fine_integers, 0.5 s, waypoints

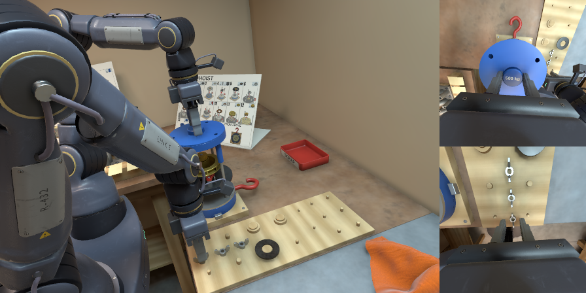R 310 -105 51, 0 0 -100, 4 -100 0, 30. L 384 88 262, 0 0 -100, 0 -100 0, 43. Base. Camera 300 -563 525, 18 87 -45, 95 -28 -16
30985,-10476,5113,31401,618,27,2970,38385,8777,26237,-31397,4,-2,4337,0,0,0

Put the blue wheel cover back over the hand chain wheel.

30979,-10483,5117,31400,618,26,2970,38362,8795,20489,-31404,8,14,3350,9,9,0
